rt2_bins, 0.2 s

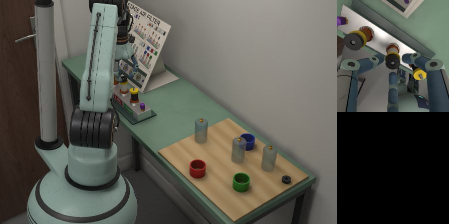R 301 410 977, -1 -1 -100, 5 -100 1, 38, tips 0 -27 147, 24 14 146, -23 14 147. Base. Camera -465 -1045 1991, 45 67 -59, 83 -56 -1

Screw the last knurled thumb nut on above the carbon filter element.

0 132 115 144 128 128 138 186 128 128 128 128 128 128 128 128 128 128 128 128
